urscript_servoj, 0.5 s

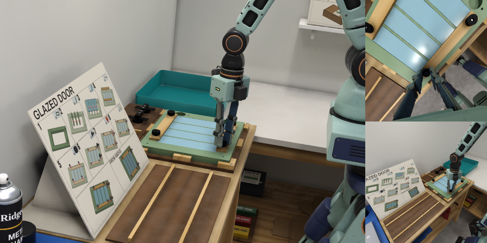R joints -9 23 -4 132 4 25 37, 380 31 904, 0 0 -100, -59 -81 0, 23. Torso joints 393. Base. Camera 198 1592 1534, 18 -92 -35, -97 -22 9
servoj([-0.1552, 0.3985, -0.0775, 2.3065, 0.0778, 0.4356, 0.6397])
rq_move(212)
set_torso([0.393])
set_base([0.000, 0.000, 0.0000])

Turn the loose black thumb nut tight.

servoj([-0.4068, 0.4187, -0.3534, 2.3039, 0.3211, 0.4592, 1.6043])
rq_move(223)
set_base([0.000, 0.000, 0.0001])
